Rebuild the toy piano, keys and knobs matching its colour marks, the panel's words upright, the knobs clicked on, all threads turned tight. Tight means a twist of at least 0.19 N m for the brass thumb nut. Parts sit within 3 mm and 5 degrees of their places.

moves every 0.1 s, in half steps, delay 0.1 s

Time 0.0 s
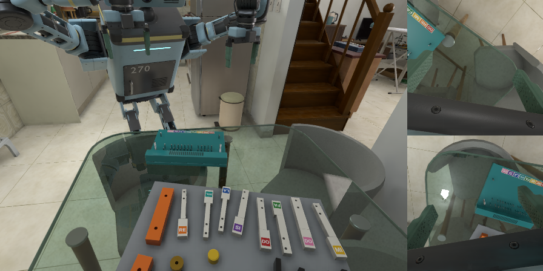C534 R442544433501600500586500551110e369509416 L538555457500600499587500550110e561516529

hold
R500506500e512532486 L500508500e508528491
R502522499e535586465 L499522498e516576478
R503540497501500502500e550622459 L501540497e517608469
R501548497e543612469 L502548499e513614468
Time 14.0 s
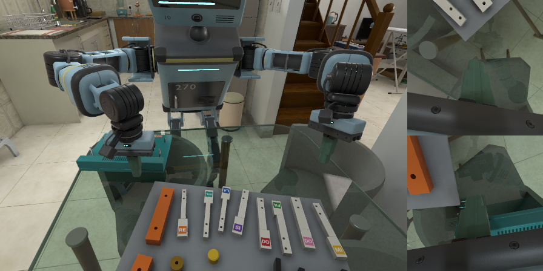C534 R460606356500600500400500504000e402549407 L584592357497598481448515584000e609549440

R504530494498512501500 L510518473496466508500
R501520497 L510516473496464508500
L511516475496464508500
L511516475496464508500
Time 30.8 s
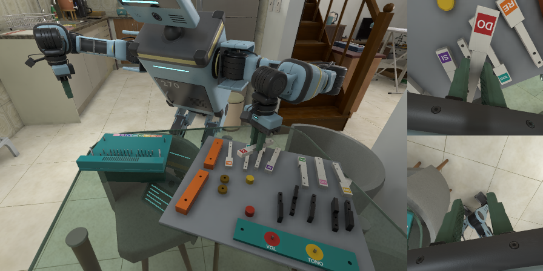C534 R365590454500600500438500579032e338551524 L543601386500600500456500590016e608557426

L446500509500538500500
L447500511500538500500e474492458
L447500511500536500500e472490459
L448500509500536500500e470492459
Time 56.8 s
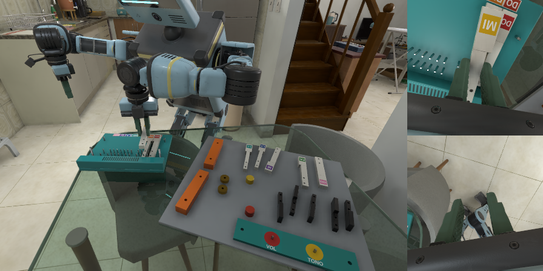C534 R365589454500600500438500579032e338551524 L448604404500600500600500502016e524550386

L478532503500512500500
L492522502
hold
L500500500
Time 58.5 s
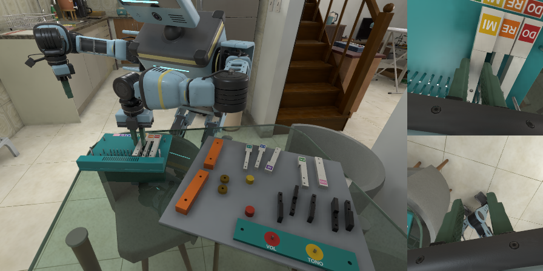C534 R365590454500600500438500579032e338551524 L446613404500600499600499498016e521554386

L500500500500500500510
L500500500500500500504
hold
hold
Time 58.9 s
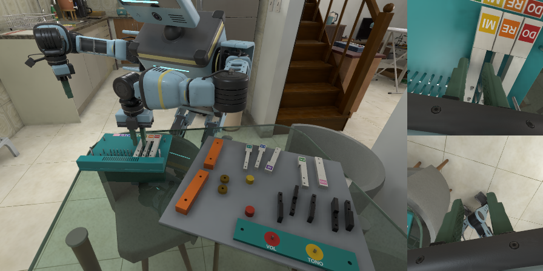C534 R365590454500600500438500579032e338551524 L446613404500600499600500498020e521554386

L500490500
L500472500
L510458497500494500500
L529454493500482500500
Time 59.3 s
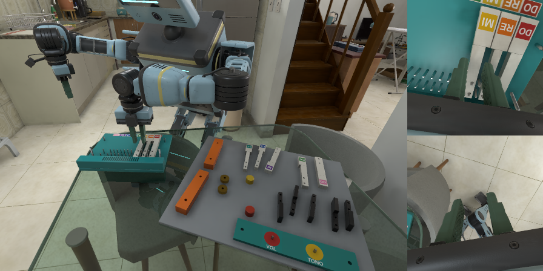C534 R365590454500600500438500579032e338551524 L448607404500600499600500502020e522552386

L547464491500472500512
L557482488500466500500
L561494486500462500500
L563498486500462500500
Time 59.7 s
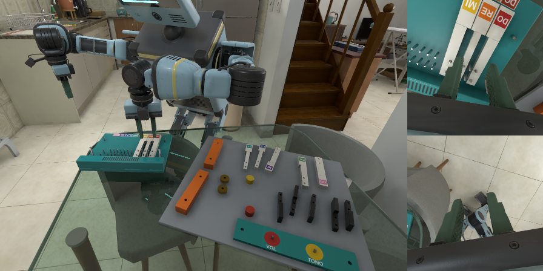C534 R365590454500600500438500579032e338551524 L460603401500600499596500528032e534549385

L563498488500464500500e570492502
L565500487500462500500
L563500488500462500500
L563500486500464500500
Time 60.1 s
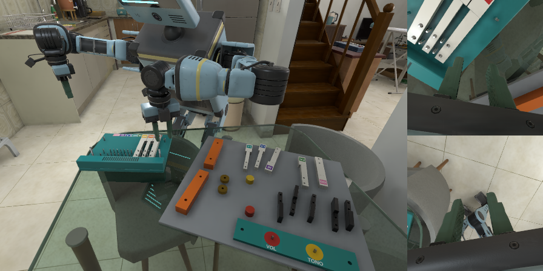C534 R365590454500600500438500579032e338551524 L473603398500600499586500551032e549549386

L563500486500464500500
L563500488500462500500
L563500488500462500500
L563500486500462500500
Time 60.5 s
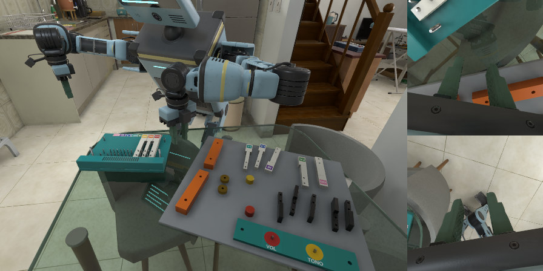C534 R365590454500600500438500579032e338551524 L487603395500600499568501573032e564550390

L563500486500464500500e566500527
L563500488500464500500e562498530
L563500486502462499500
L563502486502462499500
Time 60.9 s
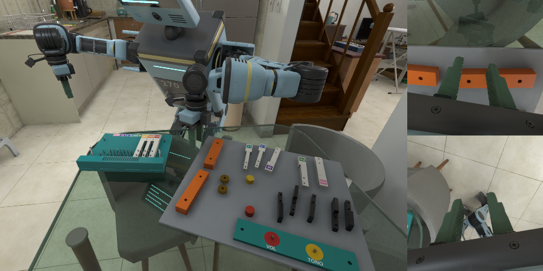C534 R365590454500600500438500579032e338551524 L502603391500600500541500591032e578551396

L563500486500464500500
L563500488499464498500
L563500488499462498500
L561500486500462500500
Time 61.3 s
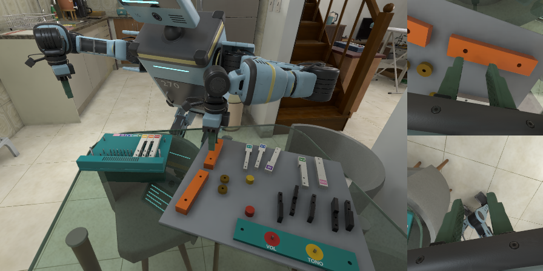C534 R365590454500600500438500579032e338551524 L514603389500600499517501598032e590553405

L563500486500464500500
L563500488500462500500
L563500488500462500500
L563500486500464500500
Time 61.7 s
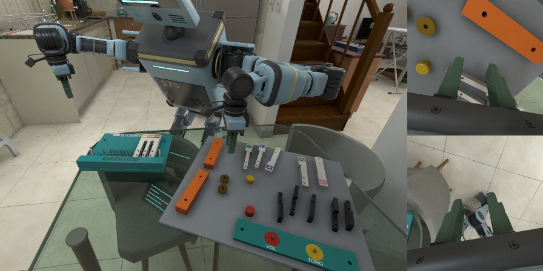C534 R365590454500600500438500579032e338551524 L528603386500600500489500599032e600555414

L563500486500464500500
L563500486500462500500
L563500486499462498500
L563500488499464498500
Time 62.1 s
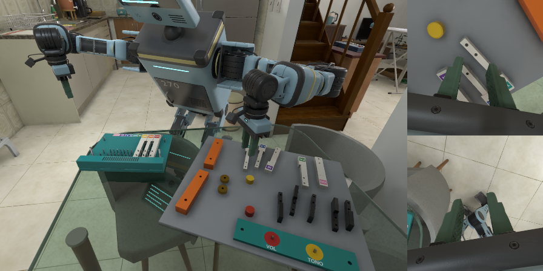C534 R365590454500600500438500579032e338551524 L542603382500600499461500592032e607557424

L563500488500464500500
L563500486500462500500
L563500486500462500500
L561500486500464500500
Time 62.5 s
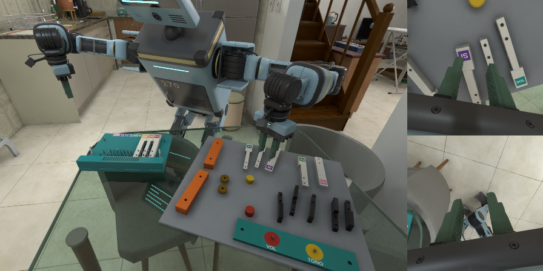C534 R365590454500600500438500579032e338551524 L556603379500600500437500577032e612558432

L563500486500462500500e511510528
Re497506499 L563500486500462500500e511512526
L561500486500464500500
L561502488499464498500
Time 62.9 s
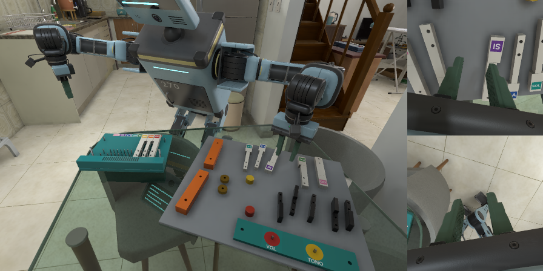C534 R365589454500600500438500579032e338552524 L570603376499600500417499556032e614560439

L560510489501466497500
L553516489502468499500
L543524490500474500500
L527532493499484498500
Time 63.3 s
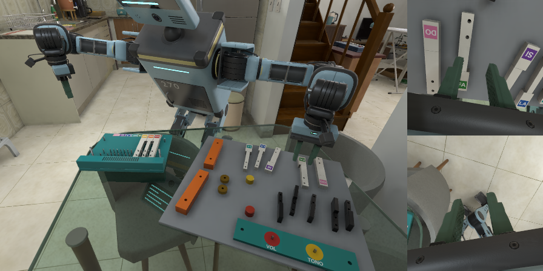C534 R365590454500600500438500579032e338552524 L582606373500600500406499535032e616560442

Re498500501 L512528498499494498500e502508506
L504514499
hold
L500500500500500500500
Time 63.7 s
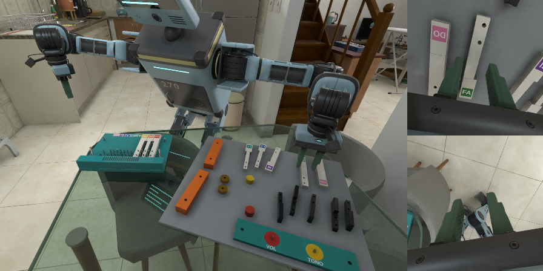C534 R365590454500600500438500579032e338552524 L583610373500600500405500532032e616561443

hold
Re501490502 L500508500e501488502
L504520499
L504528499
L502530499
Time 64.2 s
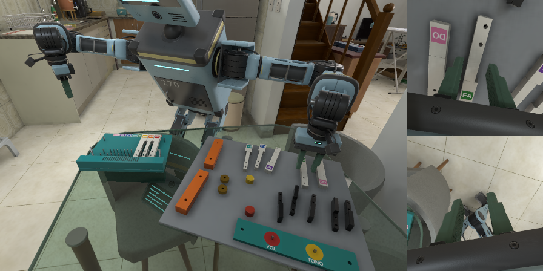C534 R365590454500600500438500579032e338550524 L584613373500600500405500532032e616560443

L502520499
L502508499
L500502500
hold
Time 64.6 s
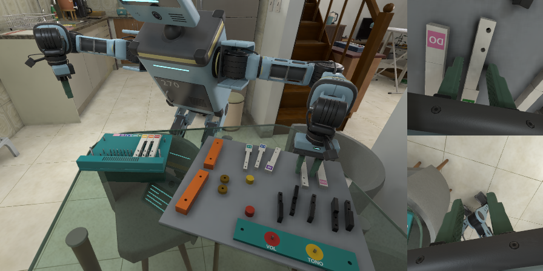C534 R365590454500600500438500579032e338550524 L584616373500600500405500532032e616560443

L500500500500500500479
hold
hold
hold
hold
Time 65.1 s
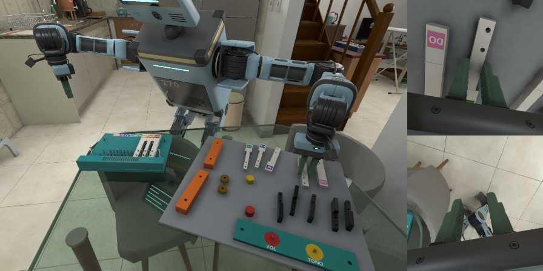C534 R365590454500600500438500579032e338550524 L584616373500600500405500532016e616560443

L500500500500500500494
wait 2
L500482500
L496460501
L482440504500498500500
L462432506
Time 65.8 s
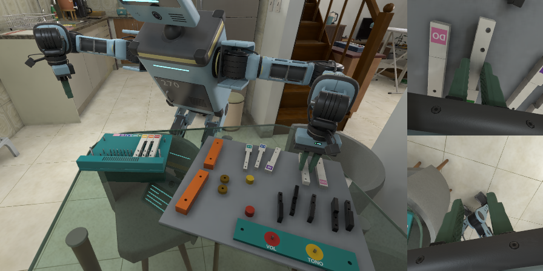C534 R365590454500600500438500579032e338550524 L581606373500600500405500531016e616559443

L430446512500496500500
L407470518500494500500
L397488519502494499500
L395496520503494501500
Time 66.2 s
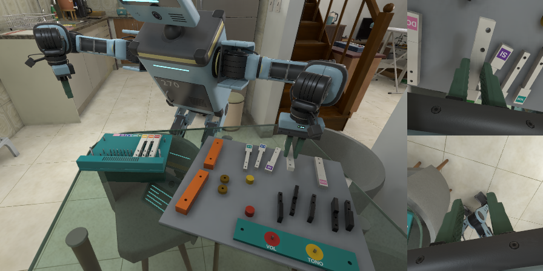C534 R365590454500600500438500579032e338550524 L564600377501600500404501528016e613558435

L393500520501492502500
L395500520498492501500
L395500520500494500500
Re502500499 L395500520501494502500e454486431
